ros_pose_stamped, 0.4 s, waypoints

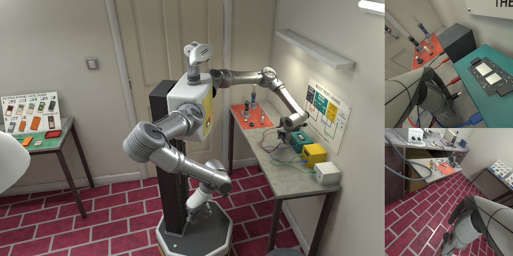R 205 -499 980, 14 8 -99, -77 -61 -16, 11, tips 17 31 122, 18 70 124, 7 47 80, -11 43 71. L 557 327 840, 9 -13 -99, 45 -88 16, 0, tips 19 -44 122, 19 -63 123, 7 -49 68, -11 -46 60. Base. Camera 416 -1202 1894, -26 81 -53, 96 27 -5
right_pose: {position: {x: 0.2048, y: -0.4992, z: 0.9800}, orientation: {x: -0.897, y: 0.434, z: -0.045, w: 0.068}}
right_gripper: {position: 0.0110}
right_thumb: {thumb_x: 0.0165, thumb_y: 0.0314, thumb_z: 0.1224}
right_index: {index_x: 0.0180, index_y: 0.0703, index_z: 0.1237}
right_middle: {middle_x: 0.0071, middle_y: 0.0470, middle_z: 0.0802}
right_ring: {ring_x: -0.0107, ring_y: 0.0433, ring_z: 0.0712}
left_pose: {position: {x: 0.5573, y: 0.3270, z: 0.8402}, orientation: {x: 0.969, y: 0.236, z: 0.028, w: 0.074}}
left_gripper: {position: 0.0000}
left_thumb: {thumb_x: 0.0186, thumb_y: -0.0437, thumb_z: 0.1218}
left_index: {index_x: 0.0188, index_y: -0.0628, index_z: 0.1229}
left_middle: {middle_x: 0.0070, middle_y: -0.0489, middle_z: 0.0678}
left_ring: {ring_x: -0.0107, ring_y: -0.0462, ring_z: 0.0604}
base: {forward: 0.0000, left: 0.0000, turn_left: 0.000}

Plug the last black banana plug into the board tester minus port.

right_pose: {position: {x: 0.2047, y: -0.4992, z: 0.9800}, orientation: {x: -0.897, y: 0.434, z: -0.045, w: 0.068}}
right_gripper: {position: 0.0114}
right_thumb: {thumb_x: 0.0164, thumb_y: 0.0313, thumb_z: 0.1224}
right_index: {index_x: 0.0180, index_y: 0.0708, index_z: 0.1241}
right_middle: {middle_x: 0.0071, middle_y: 0.0471, middle_z: 0.0804}
right_ring: {ring_x: -0.0108, ring_y: 0.0432, ring_z: 0.0713}
left_pose: {position: {x: 0.5610, y: 0.3230, z: 0.8410}, orientation: {x: 0.969, y: 0.235, z: 0.028, w: 0.074}}
left_thumb: {thumb_x: 0.0206, thumb_y: -0.0632, thumb_z: 0.1127}
left_index: {index_x: 0.0228, index_y: -0.0442, index_z: 0.1125}
left_ring: {ring_x: -0.0107, ring_y: -0.0462, ring_z: 0.0603}
base: {forward: -0.0001, left: -0.0001, turn_left: 0.000}
